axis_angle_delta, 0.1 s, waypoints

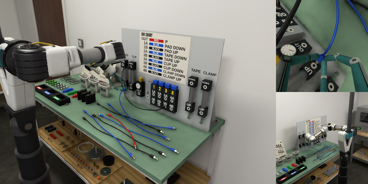R 689 58 129, 50 -34 -80, -6 90 -42, 9, tips 0 -13 199, 6 9 198, -3 8 197. Base. Camera -223 -933 668, 67 63 -38, 69 -72 1

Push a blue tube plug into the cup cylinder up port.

position: 0.0 0.0 0.0; gripper: 0.6; thumb: 0.0 1.9 -0.7; index: -1.6 -1.4 -0.8; middle: 1.3 -1.4 -0.7
